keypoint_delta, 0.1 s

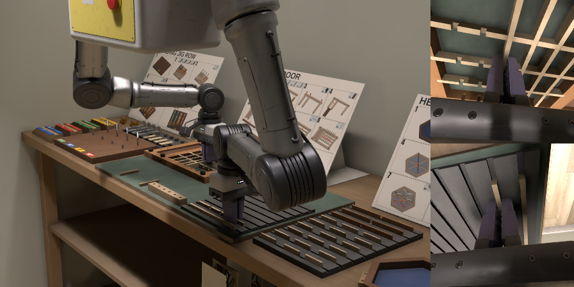R 37 547 1359, 0 100 1, -81 1 -59, 5. L -17 539 1785, 0 100 0, -59 0 81, 4. Base. Camera 581, 0 27 96, 100 1 0

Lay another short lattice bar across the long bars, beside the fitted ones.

R500500500497500497504500503 L503500502503500496498500503 B500500500
